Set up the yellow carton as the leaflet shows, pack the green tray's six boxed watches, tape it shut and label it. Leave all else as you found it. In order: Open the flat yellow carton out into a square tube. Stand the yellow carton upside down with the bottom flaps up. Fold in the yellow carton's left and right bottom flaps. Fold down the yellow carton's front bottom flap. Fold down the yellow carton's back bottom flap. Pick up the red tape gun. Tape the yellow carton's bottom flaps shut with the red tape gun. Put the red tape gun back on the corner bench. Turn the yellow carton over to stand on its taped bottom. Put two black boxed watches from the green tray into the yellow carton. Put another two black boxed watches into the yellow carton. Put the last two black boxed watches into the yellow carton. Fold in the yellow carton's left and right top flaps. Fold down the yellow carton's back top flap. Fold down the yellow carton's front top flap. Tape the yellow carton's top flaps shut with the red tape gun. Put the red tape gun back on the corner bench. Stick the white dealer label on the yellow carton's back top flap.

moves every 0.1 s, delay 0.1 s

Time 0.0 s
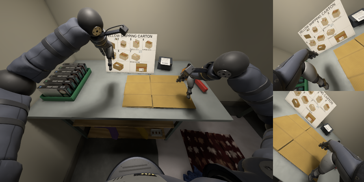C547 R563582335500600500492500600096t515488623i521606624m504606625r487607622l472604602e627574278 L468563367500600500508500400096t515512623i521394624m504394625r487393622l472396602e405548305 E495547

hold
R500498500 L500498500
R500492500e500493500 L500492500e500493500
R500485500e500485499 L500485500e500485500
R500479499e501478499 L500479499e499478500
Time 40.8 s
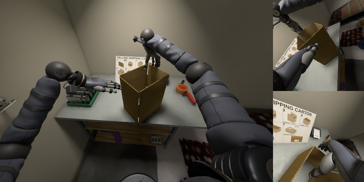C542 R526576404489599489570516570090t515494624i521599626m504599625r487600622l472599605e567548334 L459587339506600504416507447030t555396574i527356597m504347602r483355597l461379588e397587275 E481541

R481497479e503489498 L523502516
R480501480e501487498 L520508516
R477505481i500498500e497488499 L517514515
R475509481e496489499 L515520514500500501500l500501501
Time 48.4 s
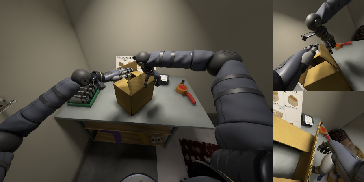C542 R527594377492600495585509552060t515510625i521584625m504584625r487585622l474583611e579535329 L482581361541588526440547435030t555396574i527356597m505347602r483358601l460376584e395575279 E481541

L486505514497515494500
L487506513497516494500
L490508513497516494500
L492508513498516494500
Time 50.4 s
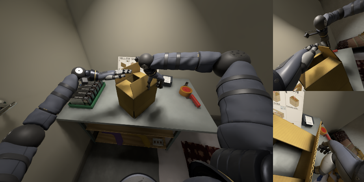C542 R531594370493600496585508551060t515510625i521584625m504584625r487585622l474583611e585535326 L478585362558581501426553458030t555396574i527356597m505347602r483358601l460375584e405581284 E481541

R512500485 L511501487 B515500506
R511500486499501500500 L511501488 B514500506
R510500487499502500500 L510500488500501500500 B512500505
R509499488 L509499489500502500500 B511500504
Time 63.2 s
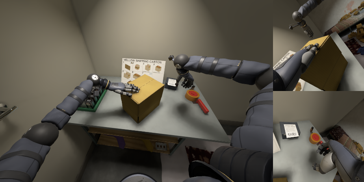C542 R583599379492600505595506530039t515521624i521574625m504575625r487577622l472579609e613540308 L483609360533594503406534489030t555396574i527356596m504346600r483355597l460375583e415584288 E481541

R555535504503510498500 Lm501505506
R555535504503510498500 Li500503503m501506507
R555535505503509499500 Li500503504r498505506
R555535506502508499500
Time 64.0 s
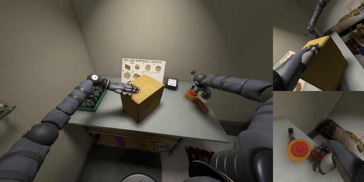C542 R630629382499599513600501504044t515517624i521576625m504576625r487577622l472579609e620551301 L483609360534594504407534489030t555396574i527357597m504346601r483355598l460375583e415584288 E481541

Li500502502r497506505
Lr497504504
Lm502505506r497503503
hold
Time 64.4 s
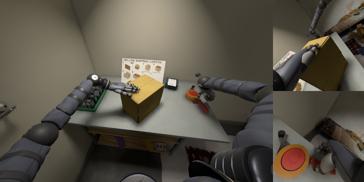C542 R639633384499599514600500501044t515517624i521576625m504576625r487577622l472579609e619553303 L483609360534594504407534489029t555396574i527357597m504347602r482356598l460375583e415584288 E481541

Lm502506507
R500502502 Lm502505506
R499502502 Lm502505505
hold
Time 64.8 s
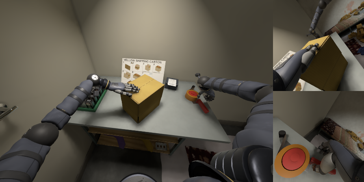C542 R639633384500599514600500501044t515517624i521576625m504576625r487577622l472579609e619553303 L483609360534594503407534489030t555396574i527357597m504346601r482355598l460375583e415584288 E481541

hold
Lm502507507
hold
R500507501
R499517501
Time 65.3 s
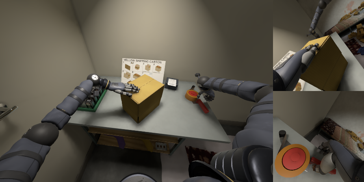C542 R639633384500599514600500501044t515517624i521576625m504576625r487577622l472579609e618553303 L483609360534594503407534489030t555396574i527357597m504346601r482355598l460375583e415584288 E481541

R499522500
R499519500
R500516500e497509503 Lm502507508
R501514501e498510501 Lr497503504
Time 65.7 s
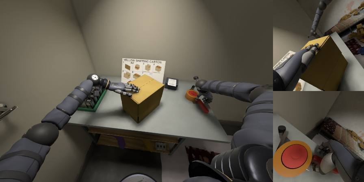C542 R638641384499599514600500501044t515517624i521576625m504576625r487577622l472579609e617555305 L483609360534594503407534489030t555396574i527357597m504346601r482355598l460375583e415584288 E481541

R500511501
hold
R500502501 Lm502508508r498506506
Lr498507507
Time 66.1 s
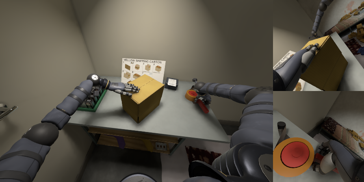C542 R638645384499599514600500501044t515517624i521576625m504576625r487577622l472579609e616558306 L483609360534594503407534489030t555396574i527357597m504346601r482355598l460375583e415584288 E481541

Rt500505500i500495500m500495500r500494500l500493500 Lr498507506
Lr498504503
Rm500495500r500494499 Lr498502501
Rt500504500i500495500m500495500r500494499l500494500
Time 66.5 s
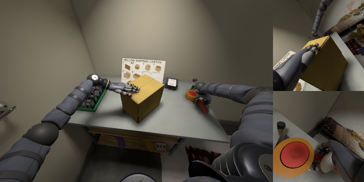C542 R638645384499599514600500501038t515520624i521573625m504573625r487573622l472574609e616558306 L483609360534594504407534489029t555396574i527357597m504347602r482356598l460375583e415584288 E481541

Rm500495500r500494500l500495500 Lr499503503
Rt500503500i500495500m500495500l501495500
Rt500503500i500495500m500495500r500495500l501495500
Rt500504500i500495500m500495500r500495500l500495500 Li500501502
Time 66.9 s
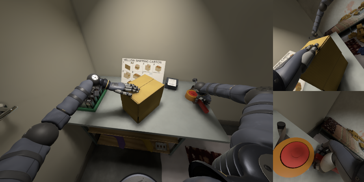C542 R638645384500599514600500501029t515524624i521568625m504567625r487566622l472568609e616558306 L483609360534594503407534489030t555396574i527357597m504346601r482355597l460375583e415584288 E481541

Ri500495500m500495500r500494500l500496500
Rt500504500i500495500m500495500r500495500l500496500 Lm502508508r500504505
Rt500501500i500495500m500495500r501500500l500496500
Rt500499500i500495500m500500499l500496500 Li499505505
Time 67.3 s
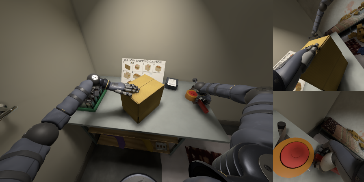C542 R638645384500599514600500501020t515527624i521562625m504562625r487561622l472562609e616558306 L483609360534594503407534489030t555396574i527356597m505346601r482355597l460375583e415584288 E481541

Rt501514497i500494498m500497499r500497499 Li499502501
Rt503528491i499488495m500494497 Li499504503m501508509
Rt504538484i499483492m500491496r500495498 Li500501500
Rr501495498l501498500
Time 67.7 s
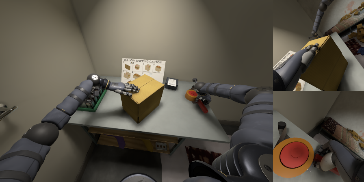C542 R638645384499599514600500501017t515528624i521560625m504560625r487560622l472559609e616558306 L483609360534594503407534489029t555396574i527357597m505347602r482355598l460375583e415584288 E481541

Rt504536484i499481492m501489495
hold
R500500501500500500500m501489496r500496499l500498499 Li500500501m501508508
hold
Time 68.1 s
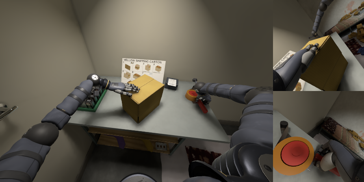C542 R638645384500599514600500501016t516529624i520560625m504560625r488559621l473558609e616558306 L483609360534594503407534489030t555396574i527357596m505346602r482355597l460375583e415584288 E481541

Li499501502
Lm501508509
hold
R501500500 Li500502502m501509509r500503504
